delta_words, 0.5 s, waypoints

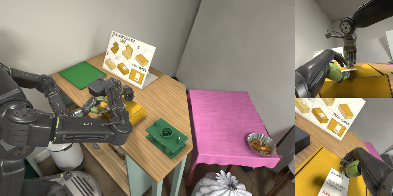R -139 793 882, -7 99 10, 64 -3 77, 4, tips 15 37 124, 21 57 125, 4 55 124, -12 58 121, -28 60 109. L -225 768 791, 81 49 33, -21 76 -62, 21, tips 17 -27 124, 24 -64 125, 6 -64 126, -10 -40 66, -21 -39 59. Base. Camera 883, 0 67 75, 100 0 0

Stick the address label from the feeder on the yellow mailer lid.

R right 1 down 10 near 3 tipnear 1 open 8t500498501i500500500m499513506r500500500l500500500 L right 2 tipaway 0 close 2t498497501i499501500m500500500r500500500l500500500 B500500500
